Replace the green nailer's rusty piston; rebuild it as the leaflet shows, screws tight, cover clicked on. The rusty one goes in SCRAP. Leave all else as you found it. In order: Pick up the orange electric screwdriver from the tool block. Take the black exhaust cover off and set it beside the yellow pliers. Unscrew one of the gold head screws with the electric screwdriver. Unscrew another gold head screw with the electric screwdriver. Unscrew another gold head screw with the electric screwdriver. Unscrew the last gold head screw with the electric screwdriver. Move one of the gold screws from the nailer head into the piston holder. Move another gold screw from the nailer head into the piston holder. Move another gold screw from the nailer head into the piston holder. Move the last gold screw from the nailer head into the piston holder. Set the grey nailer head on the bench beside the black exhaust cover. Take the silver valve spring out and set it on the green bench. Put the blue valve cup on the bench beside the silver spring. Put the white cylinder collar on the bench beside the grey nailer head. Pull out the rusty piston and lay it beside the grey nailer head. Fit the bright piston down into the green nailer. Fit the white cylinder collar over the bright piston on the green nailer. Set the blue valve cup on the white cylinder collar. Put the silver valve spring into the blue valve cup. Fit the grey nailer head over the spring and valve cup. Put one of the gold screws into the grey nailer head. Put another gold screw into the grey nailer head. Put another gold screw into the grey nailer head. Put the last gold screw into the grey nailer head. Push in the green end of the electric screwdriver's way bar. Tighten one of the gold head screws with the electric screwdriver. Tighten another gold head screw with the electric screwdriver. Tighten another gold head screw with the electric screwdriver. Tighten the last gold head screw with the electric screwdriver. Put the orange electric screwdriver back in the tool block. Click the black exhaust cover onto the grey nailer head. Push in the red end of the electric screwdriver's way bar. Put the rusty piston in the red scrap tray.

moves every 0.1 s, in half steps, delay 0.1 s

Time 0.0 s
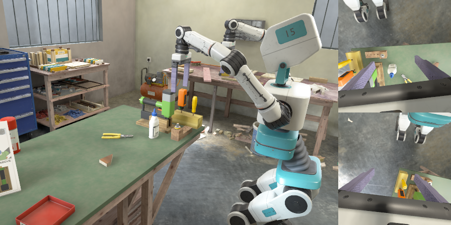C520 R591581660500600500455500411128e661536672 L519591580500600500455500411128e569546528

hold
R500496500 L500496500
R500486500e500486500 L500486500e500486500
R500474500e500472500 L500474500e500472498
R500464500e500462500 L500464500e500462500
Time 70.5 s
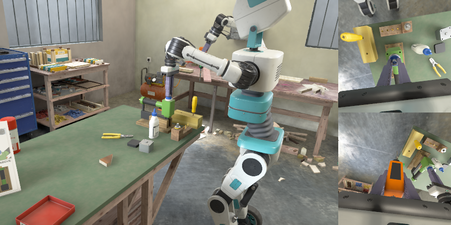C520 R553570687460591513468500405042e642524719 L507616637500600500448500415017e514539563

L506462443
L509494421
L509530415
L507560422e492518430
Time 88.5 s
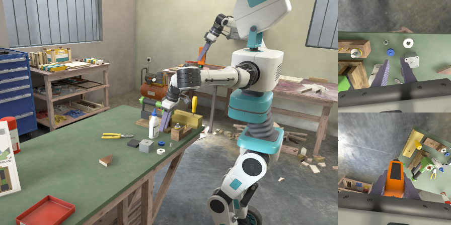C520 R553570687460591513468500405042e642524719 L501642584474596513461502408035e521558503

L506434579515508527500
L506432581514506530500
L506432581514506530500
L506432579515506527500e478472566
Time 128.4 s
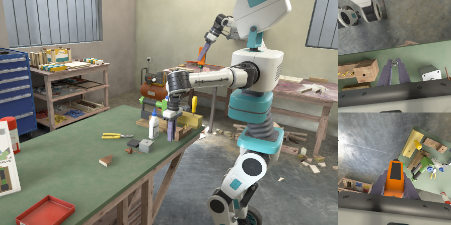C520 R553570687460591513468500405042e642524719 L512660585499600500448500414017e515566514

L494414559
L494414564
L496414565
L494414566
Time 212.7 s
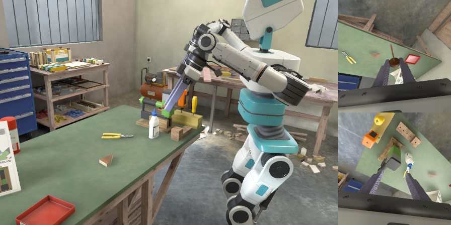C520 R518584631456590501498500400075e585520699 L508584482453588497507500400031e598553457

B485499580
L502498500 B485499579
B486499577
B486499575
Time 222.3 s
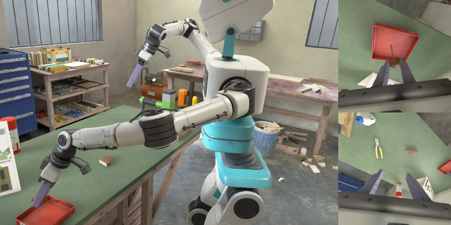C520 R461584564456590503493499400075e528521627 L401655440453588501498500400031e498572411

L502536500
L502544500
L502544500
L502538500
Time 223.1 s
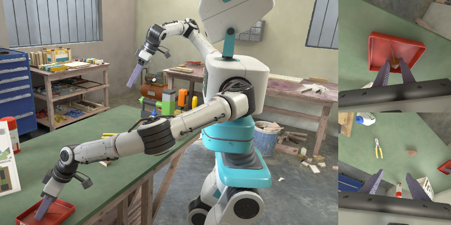C520 R461584564456590503493499400075e528521627 L401668439453588501498500400031e497578414

hold
L500500500502500500513
hold
hold
hold
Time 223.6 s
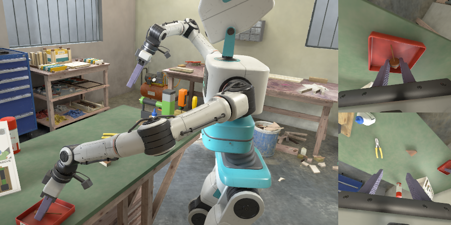C520 R461584564456590503493499400075e528521627 L401668439453588502498501400031e497578414

hold
hold
L500498500
L500486500
L500470500
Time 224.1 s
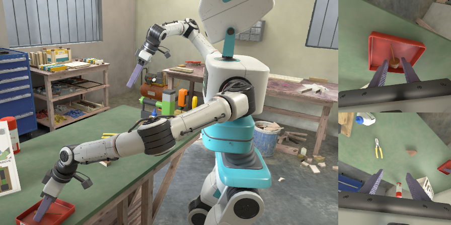C520 R460584564456590503493499400075e528521627 L401668439453588502498501400044e497578414

L500456500
L504446499500500500516e504468484
L518432499e515456471
L535418499
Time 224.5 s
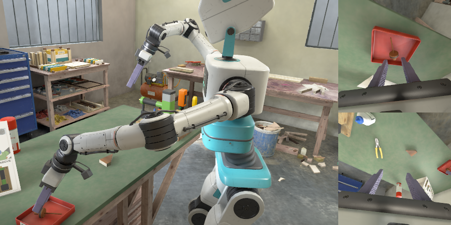C520 R460584564456590503493499400075e528521627 L403655439453588502498501400044e499570409

L545412497
L545412499500500498500
L537428499
L525450500
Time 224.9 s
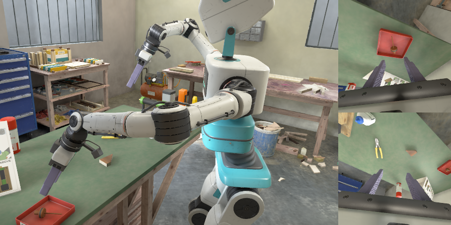C520 R461584564456590503493499400075e528521627 L411638439453588501498500400060e506563402

L513476501
L504492501
hold
hold
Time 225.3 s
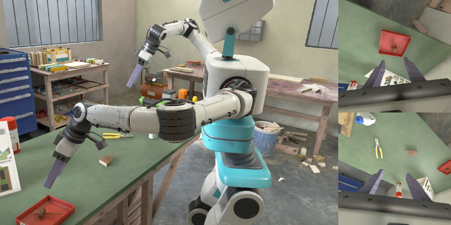C520 R460584564456590503493499400075e528521627 L414633439453588501498500400060e508561399

hold
hold
hold
hold
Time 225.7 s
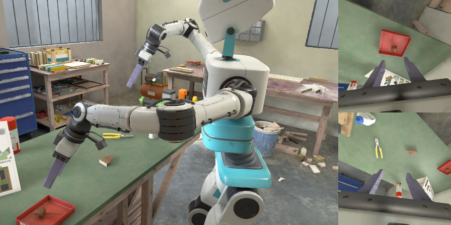C520 R461584564456590503493499400075e528521627 L414633439453588501498500400060e508561399

hold
hold
hold
hold
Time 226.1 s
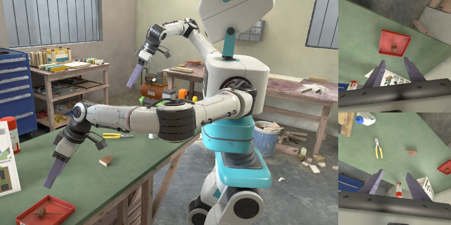C520 R461584564456590503493499400075e528521627 L414633439453588501498500400060e508561399

done
